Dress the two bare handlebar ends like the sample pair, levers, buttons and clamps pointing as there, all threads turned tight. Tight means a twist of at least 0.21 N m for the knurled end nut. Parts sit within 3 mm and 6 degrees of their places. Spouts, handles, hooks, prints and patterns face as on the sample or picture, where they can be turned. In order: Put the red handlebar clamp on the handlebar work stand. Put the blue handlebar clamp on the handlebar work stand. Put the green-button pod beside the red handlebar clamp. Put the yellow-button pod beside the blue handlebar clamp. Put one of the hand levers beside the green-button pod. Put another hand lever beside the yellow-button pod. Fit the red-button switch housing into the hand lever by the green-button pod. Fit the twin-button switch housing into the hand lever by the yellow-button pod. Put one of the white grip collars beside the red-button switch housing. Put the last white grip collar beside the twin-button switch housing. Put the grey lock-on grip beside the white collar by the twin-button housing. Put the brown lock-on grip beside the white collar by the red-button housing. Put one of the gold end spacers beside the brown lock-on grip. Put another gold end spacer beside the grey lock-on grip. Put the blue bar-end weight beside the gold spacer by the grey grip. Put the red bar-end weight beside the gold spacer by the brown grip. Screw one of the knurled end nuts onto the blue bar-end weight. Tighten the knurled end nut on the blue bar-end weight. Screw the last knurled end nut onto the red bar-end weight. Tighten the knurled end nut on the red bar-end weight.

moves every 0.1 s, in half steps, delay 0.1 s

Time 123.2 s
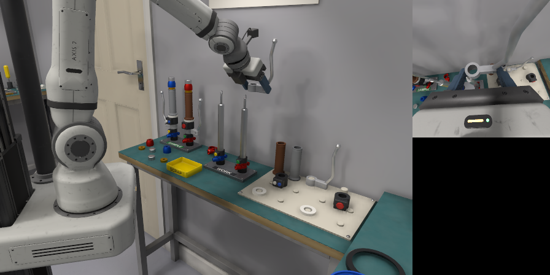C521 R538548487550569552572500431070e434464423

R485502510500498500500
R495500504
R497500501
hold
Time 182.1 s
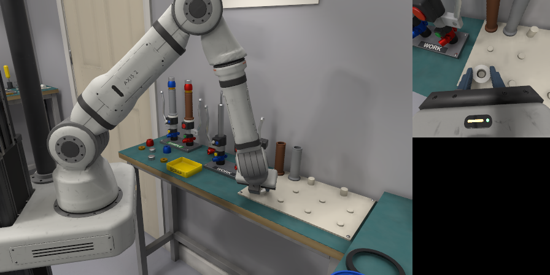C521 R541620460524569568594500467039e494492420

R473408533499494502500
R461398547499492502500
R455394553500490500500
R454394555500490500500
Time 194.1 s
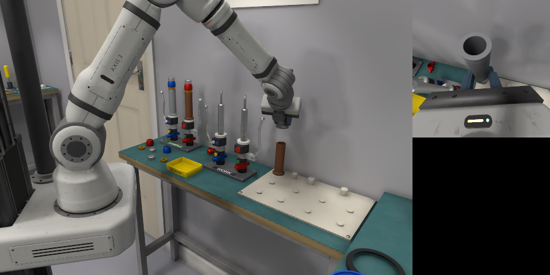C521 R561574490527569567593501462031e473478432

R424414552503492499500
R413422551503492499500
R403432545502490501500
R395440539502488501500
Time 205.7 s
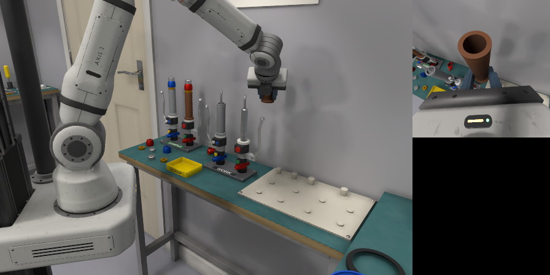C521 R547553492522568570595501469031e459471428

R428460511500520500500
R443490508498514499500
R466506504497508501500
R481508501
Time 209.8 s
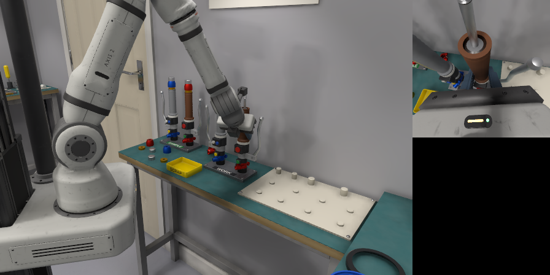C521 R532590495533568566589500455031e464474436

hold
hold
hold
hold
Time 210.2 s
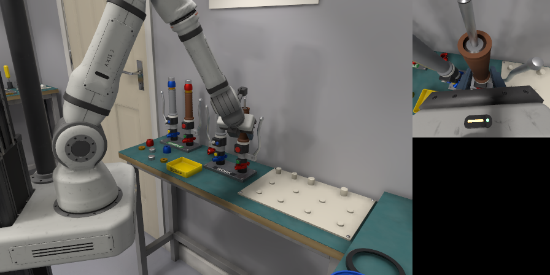C521 R532590495533568566589500455042e464474436

R495494493
R491486484
R484470471
R480460462499500502500
R474464463501506503500
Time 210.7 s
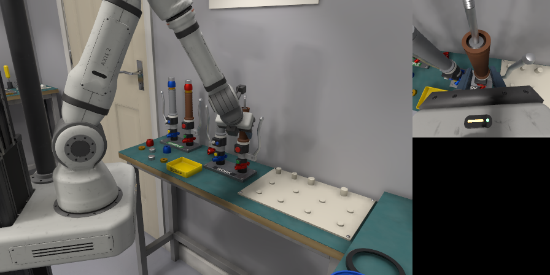C521 R530587492533568566589500455042e460472433

R471478473501514503500
R468496492502522505500
R466512509501530510500
R464520519499532511500
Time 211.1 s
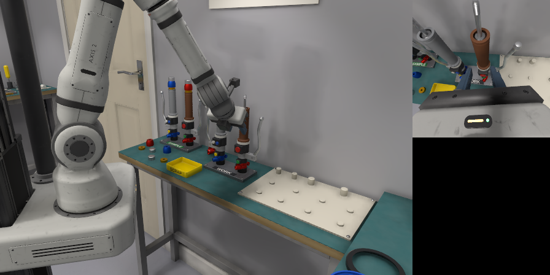C521 R524582486538568563585502447042e450468429

R464520524498528508500
R460518528495524509500
R456520531493522512500
R444522536491518516500
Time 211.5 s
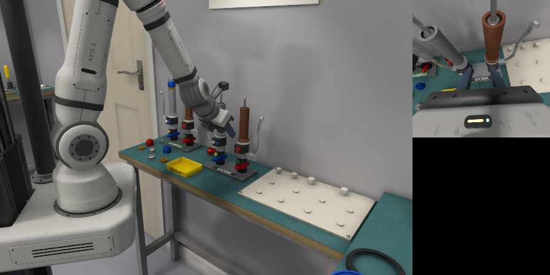C521 R516586491545572553571507430042e446467432

R432526538489514521500
R415534543484510530500
R400544546477504538500
R391550550473498538500
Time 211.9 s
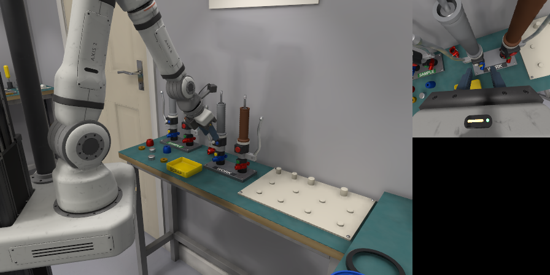C521 R502592499538583541561510422042e442467437

R389552554472494535500
R393554556470494530500
R399556552471494525500
R408554548473494520500
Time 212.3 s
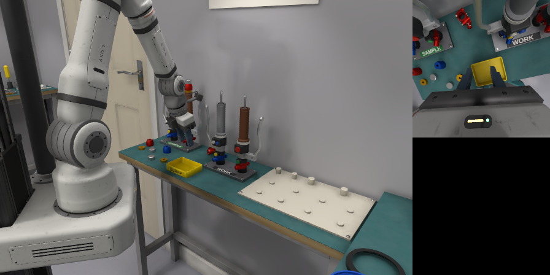C521 R479603510515596522561509421042e443471451

R419548545475498516500
R438536535480500512500
R457526525486500509500
R474516515493500505500
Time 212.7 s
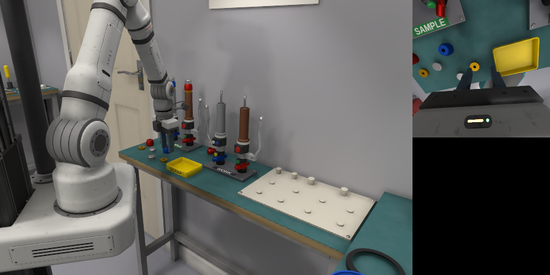C521 R461613520503600504562501422042e441478468

R486510509496500503500
hold
R500500500
hold
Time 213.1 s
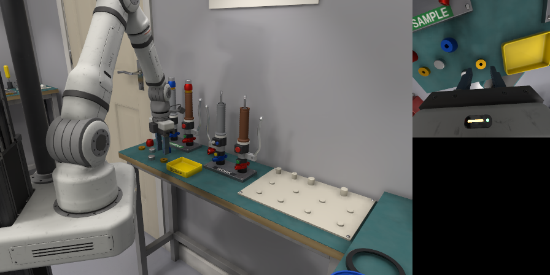C521 R457616522500600500562500422042e441481472

hold
R500500500
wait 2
R500508500
R502520501
R502534501
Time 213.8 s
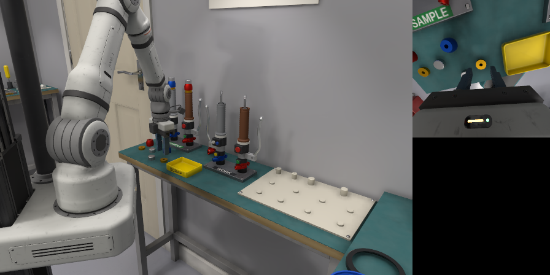C521 R457617522500600500562500422042e441481472

R502544501
R500538500
R500526500
hold
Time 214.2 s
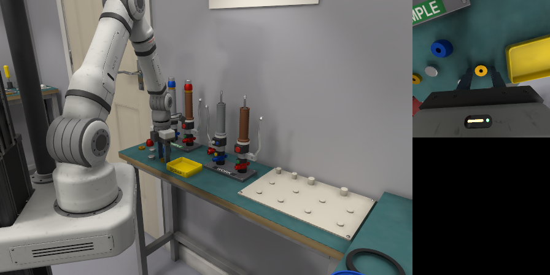C521 R458625522500600500562500422042e443486478

hold
hold
R500500500
R500500500500500500475
hold
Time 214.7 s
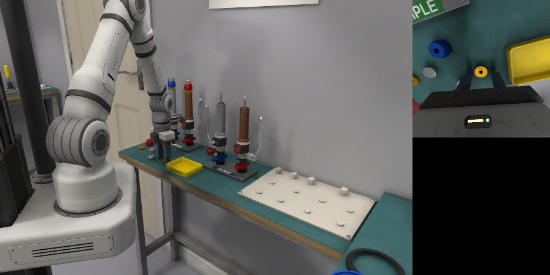C521 R458626522500600500562500422042e443486479

hold
hold
hold
hold
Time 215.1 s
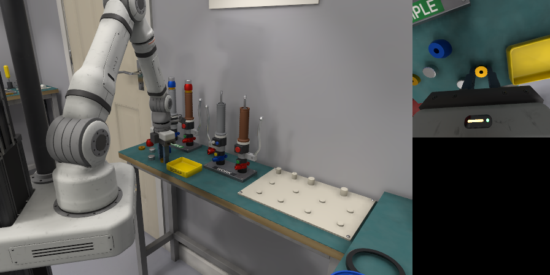C521 R458626522500600500562500422026e443486479

hold
hold
R500488500
R502472501
R512448495500504500500
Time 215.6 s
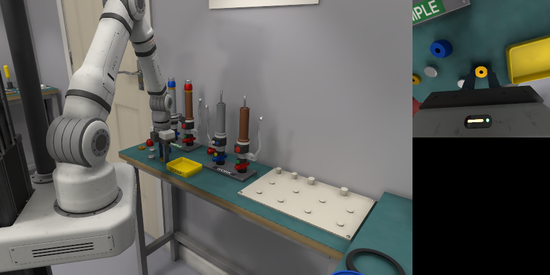C521 R458624522500600500562500422026e443486478

R527428487499508502500
R550414475499512502500
R568406466500518500500
R577404462500520500500
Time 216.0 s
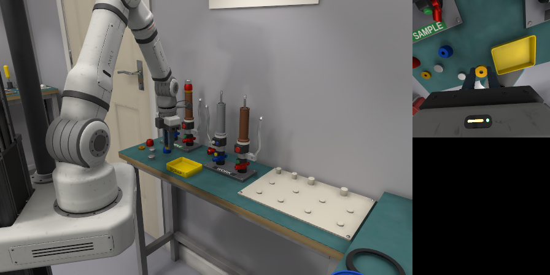C521 R465608518499600500556501417026e443478467

R580404461498520499500
R580404461498520499500
R578404460498520499500
R578404460498520499500
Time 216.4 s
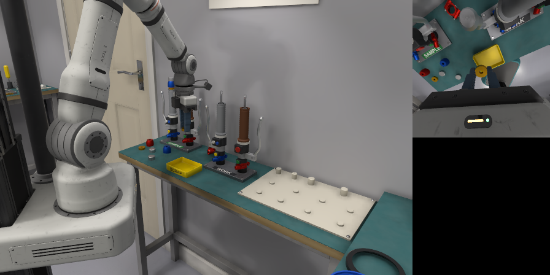C521 R483587510499600500543501410026e443471451

R581406460498520499500
R583408461498522499500
R586410462500522500500
R591414467500522500500
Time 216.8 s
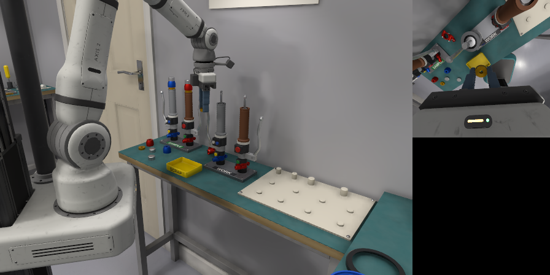C521 R500567501499600500528500404026e443468440

R595418472498522499500
R594426478498522499500
R589434482501522498500
R573448487501518498500
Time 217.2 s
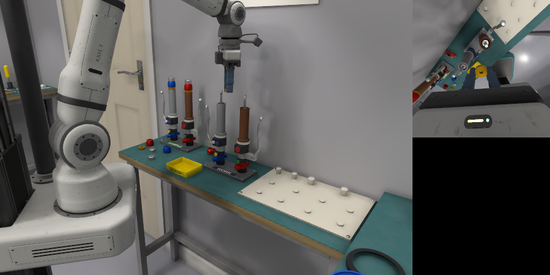C521 R520550495499600500512500401026e448469439

R553462490500514500500
R532478495498508499500
R517488498
hold
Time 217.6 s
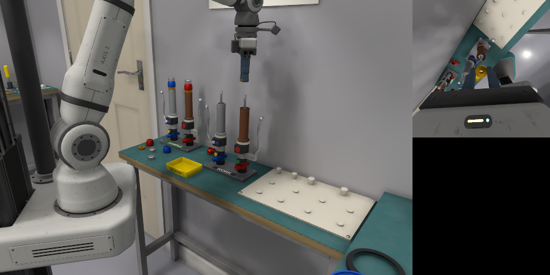C521 R530542493500600500503500400026e455471440

hold
R500500500
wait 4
R500508500
R502520501
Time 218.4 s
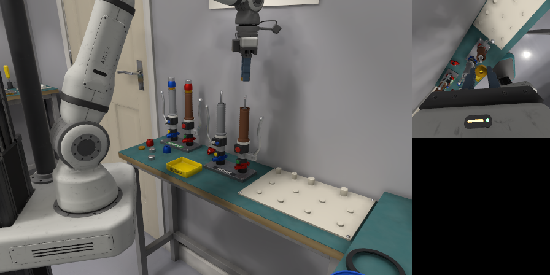C521 R531542493500600500503500400026e455471440

R502536501
R502546501
R502540501
R503530499
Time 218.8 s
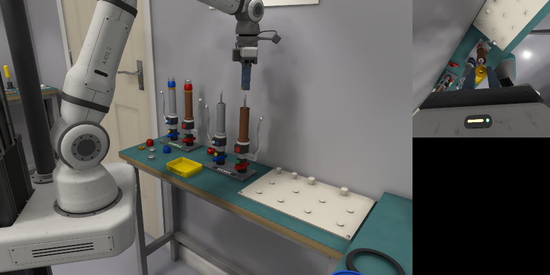C521 R531550493500600500503500400026e456472441

R501520498
R500514500
hold
R500502500500502500500
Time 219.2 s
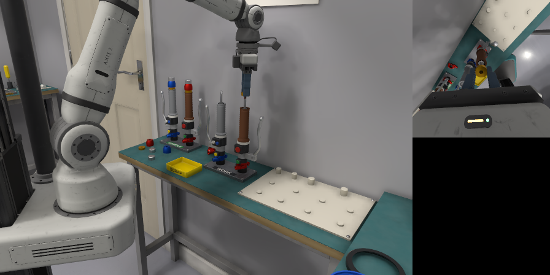C521 R531554493500600500503500400026e457473442

hold
hold
R500508500
R500520500
